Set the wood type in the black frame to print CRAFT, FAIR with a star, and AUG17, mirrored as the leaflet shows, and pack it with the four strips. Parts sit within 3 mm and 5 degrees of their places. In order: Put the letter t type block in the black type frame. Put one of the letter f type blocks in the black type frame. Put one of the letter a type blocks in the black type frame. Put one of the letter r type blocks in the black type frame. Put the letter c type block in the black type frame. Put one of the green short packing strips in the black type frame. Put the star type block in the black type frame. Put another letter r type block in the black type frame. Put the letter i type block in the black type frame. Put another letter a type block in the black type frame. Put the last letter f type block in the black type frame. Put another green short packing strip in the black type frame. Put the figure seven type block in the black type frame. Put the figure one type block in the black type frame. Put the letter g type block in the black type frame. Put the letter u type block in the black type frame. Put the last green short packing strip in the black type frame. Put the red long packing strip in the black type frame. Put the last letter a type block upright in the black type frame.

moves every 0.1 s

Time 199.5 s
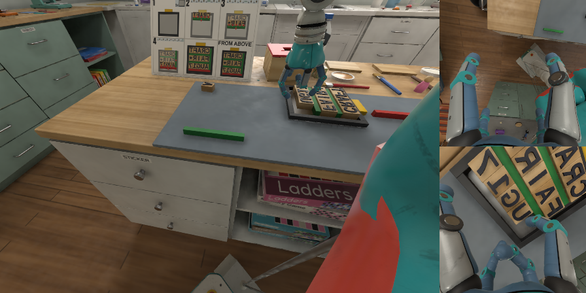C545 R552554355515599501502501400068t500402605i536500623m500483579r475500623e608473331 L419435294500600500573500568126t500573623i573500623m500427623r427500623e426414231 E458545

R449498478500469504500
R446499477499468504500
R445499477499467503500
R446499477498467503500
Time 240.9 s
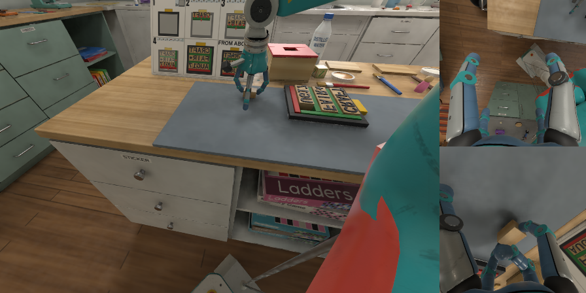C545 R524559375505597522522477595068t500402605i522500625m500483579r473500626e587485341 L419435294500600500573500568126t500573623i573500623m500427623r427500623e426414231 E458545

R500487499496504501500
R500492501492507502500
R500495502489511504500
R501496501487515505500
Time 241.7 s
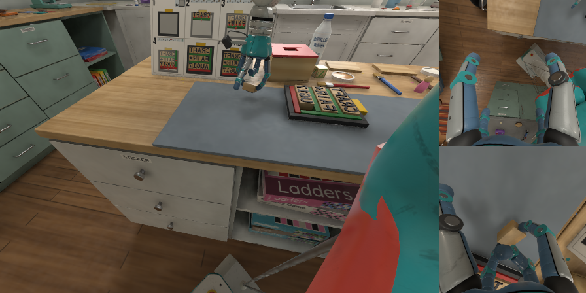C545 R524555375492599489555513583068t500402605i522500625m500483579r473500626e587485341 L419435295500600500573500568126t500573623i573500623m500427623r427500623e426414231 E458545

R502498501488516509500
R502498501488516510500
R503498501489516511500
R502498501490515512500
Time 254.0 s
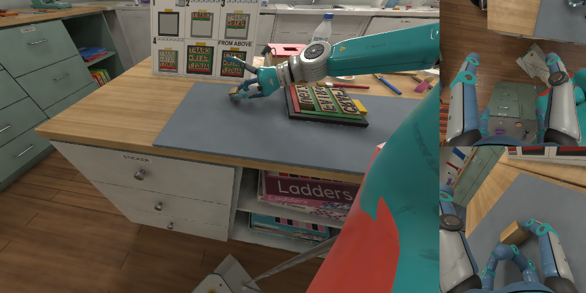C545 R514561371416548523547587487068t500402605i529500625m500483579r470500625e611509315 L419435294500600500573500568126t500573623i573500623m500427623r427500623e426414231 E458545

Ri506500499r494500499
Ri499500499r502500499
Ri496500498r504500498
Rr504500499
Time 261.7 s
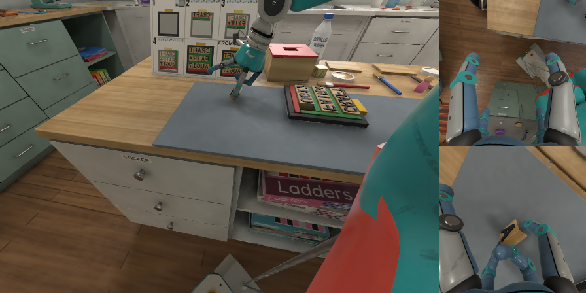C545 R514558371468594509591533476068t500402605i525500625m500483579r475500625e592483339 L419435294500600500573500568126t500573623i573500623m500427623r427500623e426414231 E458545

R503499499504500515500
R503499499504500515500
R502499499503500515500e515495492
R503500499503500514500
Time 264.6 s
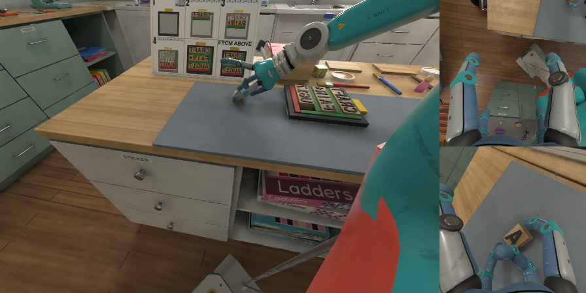C545 R516560370427565520563576483068t500402605i532500624m500483579r468500623e608487329 L419435294500600500573500568126t500573623i573500623m500427623r427500623e426414231 E458545

R500481500500499499500
R500479500499499497500
R500484499498499494500
R500492499497499490500
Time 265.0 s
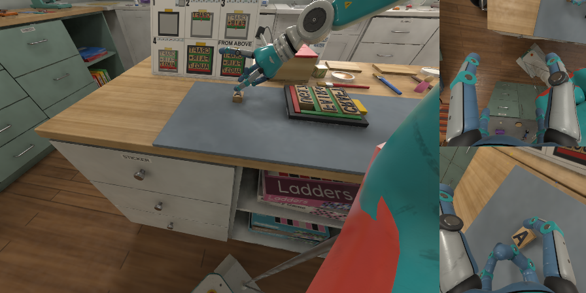C545 R516553370432571517569571482068t500402605i532500624m500483579r468500623e607479331 L419435294500600500573500568126t500573623i573500623m500427623r427500623e426414231 E458545

R499496499497499488500
R499497500497500487500
R499498500496500487500
R499498500496499487500
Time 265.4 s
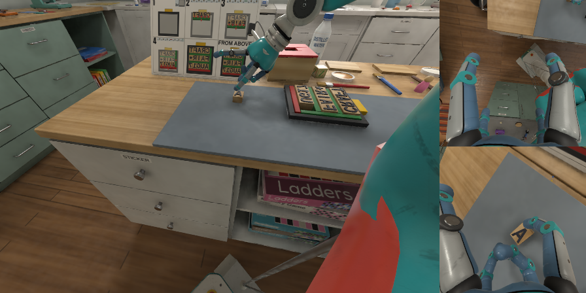C545 R515553370447584513581555479068t500402605i532500624m500483579r468500623e603476335 L419435294500600500573500568126t500573623i573500623m500427623r427500623e426414231 E458545

R499498500497498486500
R499498500497499486500
R499498499497499487500
R499498499497499487500
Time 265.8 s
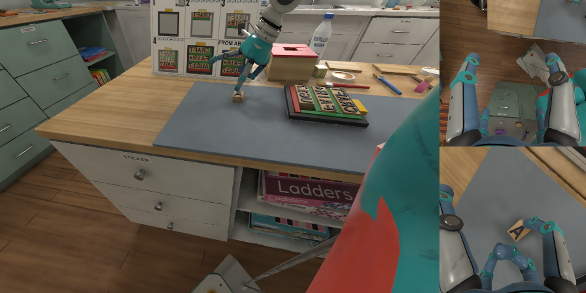C545 R515553370465593508591536479068t500402605i532500624m500483579r468500623e597477338 L419435294500600500573500568126t500573623i573500623m500427623r427500623e426414231 E458545

R499498500497499486500
R499498500497499486500
R499499500497499487500
R499499499497499487500
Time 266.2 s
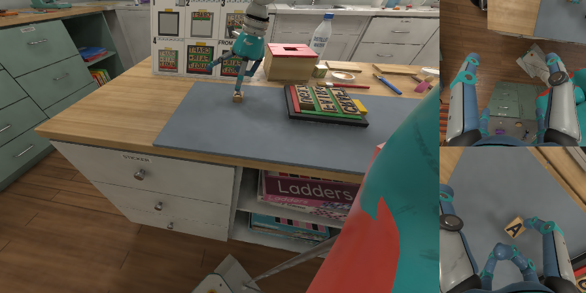C545 R515553371485599503596516479068t500402605i532500624m500483579r468500623e588479342 L419435294500600500573500568126t500573623i573500623m500427623r427500623e426414231 E458545

R499498499497499487500
R499498500498499489500
R500499500499499493500
R500499499499500496500
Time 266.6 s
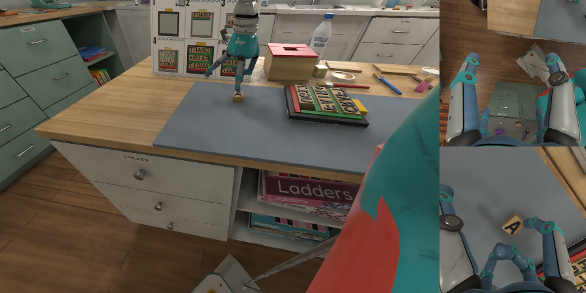C545 R515553371499600500598501480068t500402605i532500624m500483579r468500623e581480344 L419435294500600500573500568126t500573623i573500623m500427623r427500623e426414231 E458545

hold
hold
hold
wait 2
R501500500
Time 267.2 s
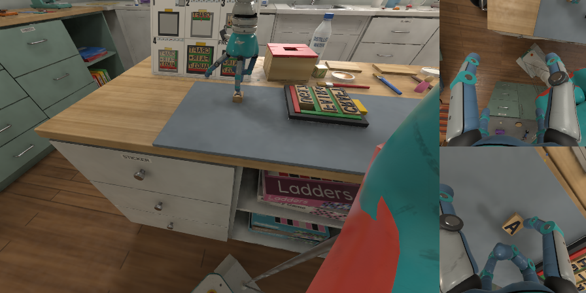C545 R515553370500600500598500479068t500402605i532500624m500483579r468500623e580480345 L419435294500600500573500568126t500573623i573500623m500427623r427500623e426414231 E458545

R501502500
R501508500
R501513500500501500500
R501515500
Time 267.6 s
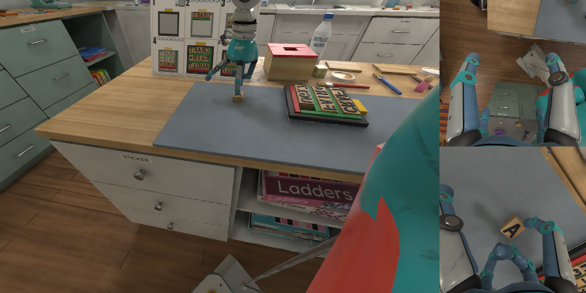C545 R515557371500600500598500479068t500402605i532500624m500483579r468500623e579482345 L419435294500600500573500568126t500573623i573500623m500427623r427500623e426414231 E458545

R501514499
R501510499
R501504500501500500500
hold
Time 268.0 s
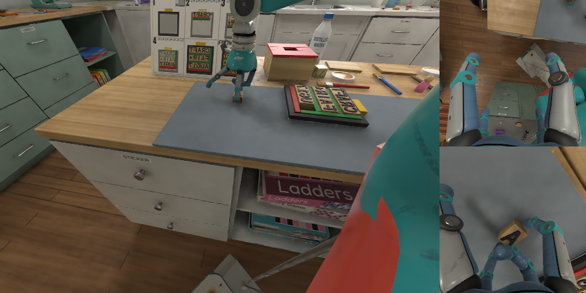C545 R516562371500600500598500478068t500402605i532500624m500483579r468500623e579485344 L419435294500600500573500568126t500573623i573500623m500427623r427500623e426414231 E458545

R500499499
hold
hold
Ri492500500r509500500
Ri488500500r512500500
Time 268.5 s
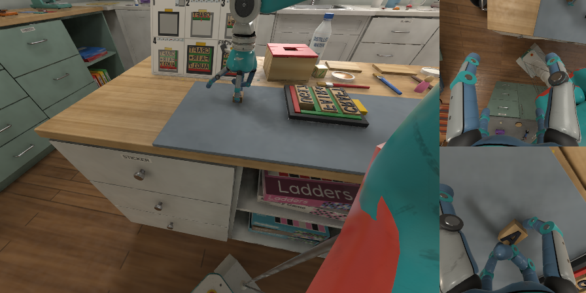C545 R516562371500600500598500478068t500402605i529500624m500483579r472500624e579485344 L419435294500600500573500568126t500573623i573500623m500427623r427500623e426414231 E458545

hold
Ri493500499
Ri489500497r511500497
Ri488500497r515500495
Rr518500493
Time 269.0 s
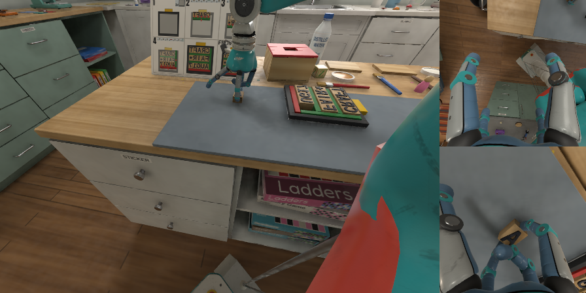C545 R516562371500600500598500478068t500402605i525500625m500483579r476500625e579485344 L419435294500600500573500568126t500573623i573500623m500427623r427500623e426414231 E458545

Rr519500492
Rr519500492
Rr519500492
hold
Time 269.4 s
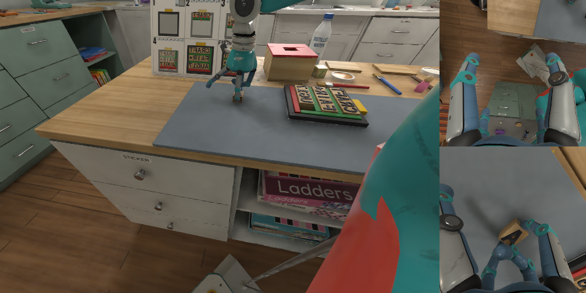C545 R515562371500600500598500478068t500402605i526500626m500483579r478500624e579485344 L419435294500600500573500568126t500573623i573500623m500427623r427500623e426414231 E458545

hold
R501495500
R501490500
R500482500
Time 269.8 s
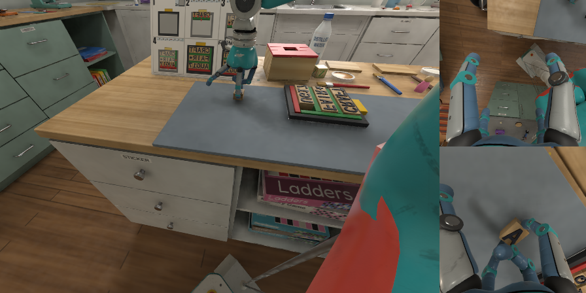C545 R516559371500600500598500478068t500402605i528500626m500483579r479500624e579484344 L419435295500600500573500568126t500573623i573500623m500427623r427500623e426414231 E458545

R501476499500501500500
R505480497500505500500
R511489494500510500500
R522495490501520499500
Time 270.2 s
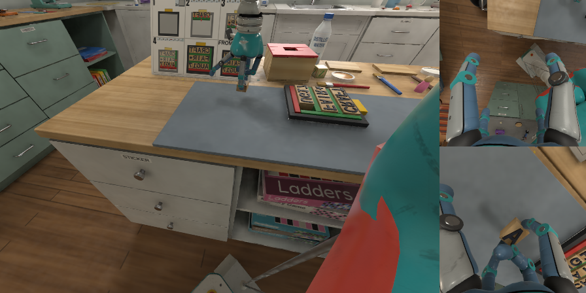C545 R519552369500600501594500467068t500402605i528500626m500483579r480500624e583479344 L419435295500600500573500568126t500573623i573500623m500427623r427500623e426414231 E458545

R532497486502531499500
R538498483502537499500
R541499482502539498500
R541499482502539497500
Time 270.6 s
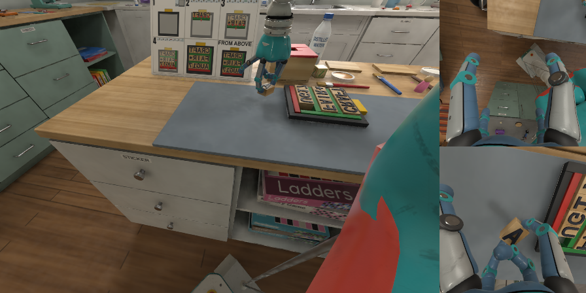C545 R536552362504600504562500422068t500402605i528500626m500483579r480500624e596473339 L419434294500600500573500568126t500573623i573500623m500427623r427500623e426414231 E458545

R540499482502539497500
R540499482501540497500
R540499482501539498500
R537499484500535498500
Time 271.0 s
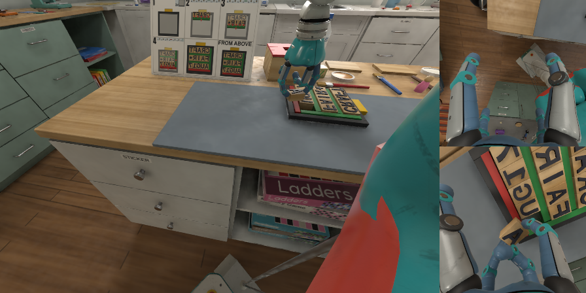C545 R554552354509600502508501400068t500402605i528500626m500483579r480500624e606463332 L419435294500600500573500568126t500573623i573500623m500427623r427500623e426414231 E458545

R531498487500530497500
R520499491500521498500
R511499495500511499500
hold
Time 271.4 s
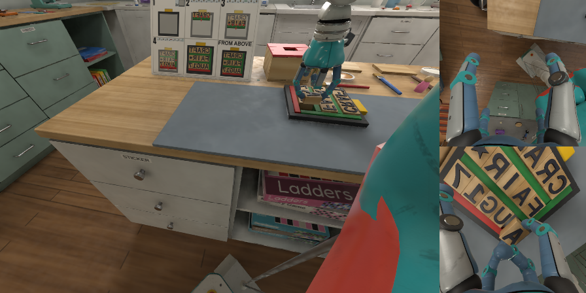C545 R561552351511599500481502402068t500402605i528500626m500483579r480500624e610457328 L419435294500600500573500568126t500573623i573500623m500427623r427500623e426414231 E458545

R501499499
hold
hold
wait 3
R499498500499501498500
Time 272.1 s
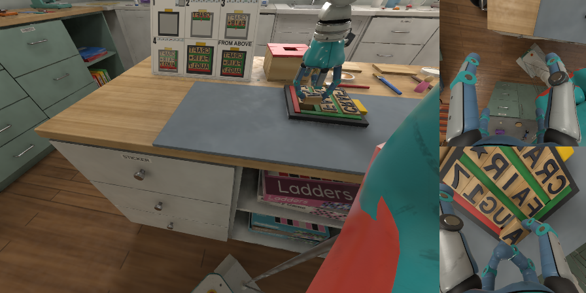C545 R561552351512599499481502402068t500402605i528500626m500483579r480500624e610457328 L419434294500600500573500568126t500573623i573500623m500427623r427500623e426414231 E458545

R498498500499501496500
R498500500499500494500
R498502500499500494500
R499505499499500496500e494509506
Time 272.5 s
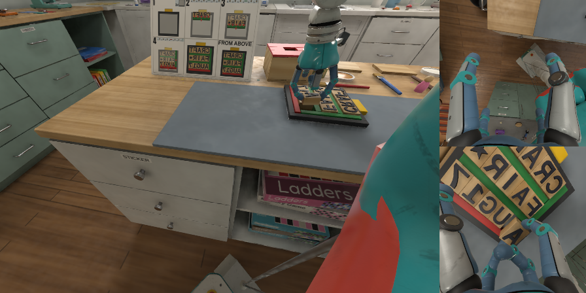C545 R561553351520598497481501402068t500402605i528500626m500483579r480500624e608462331 L419435294500600500573500568126t500573623i573500623m500427623r427500623e426414231 E458545

R500507499e496505504
R500505500
R501502501
R501500501
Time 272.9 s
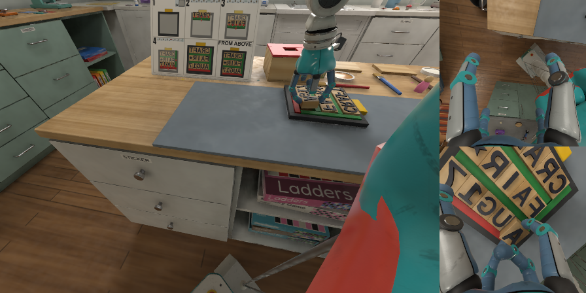C545 R561555352521598497481501402068t500402605i528500626m500483579r480500624e607463332 L419435294500600500573500568126t500573623i573500623m500427623r427500623e426414231 E458545

R501500501
R500501500
R500502500
R500502500
